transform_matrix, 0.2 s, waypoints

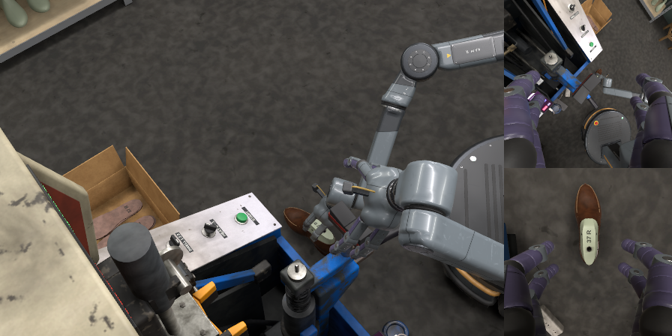R 652 76 185, 18 -16 -97, -66 -75 0, 108, tips 22 -64 176, 22 63 176, -22 63 176, -22 -64 176. L 571 471 979, 43 -30 -85, -7 -95 30, 151, tips 22 88 176, 22 -88 176, -22 -88 176, -22 88 176. Camera 583 1131 2130, 15 -53 -83, -99 -15 -8
right matrix: 0.732 -0.657 0.181 0.652 -0.637 -0.754 -0.160 0.076 0.241 0.002 -0.971 0.185; gripper: 0.108; thumb: 0.022 -0.064 0.176; index: 0.022 0.063 0.176; middle: -0.022 0.063 0.176; ring: -0.022 -0.064 0.176
left matrix: 0.898 -0.069 0.435 0.571 0.072 -0.951 -0.300 0.471 0.434 0.301 -0.849 0.979; gripper: 0.151; thumb: 0.022 0.088 0.176; index: 0.022 -0.088 0.176; middle: -0.022 -0.088 0.176; ring: -0.022 0.088 0.176

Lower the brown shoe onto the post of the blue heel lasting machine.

right matrix: 0.734 -0.657 0.175 0.652 -0.638 -0.754 -0.153 0.074 0.233 0.001 -0.973 0.175; gripper: 0.102; thumb: 0.022 -0.059 0.176; index: 0.022 0.060 0.176; middle: -0.022 0.060 0.176; ring: -0.022 -0.062 0.176
left matrix: 0.898 -0.070 0.434 0.571 0.072 -0.951 -0.300 0.471 0.434 0.301 -0.849 0.978
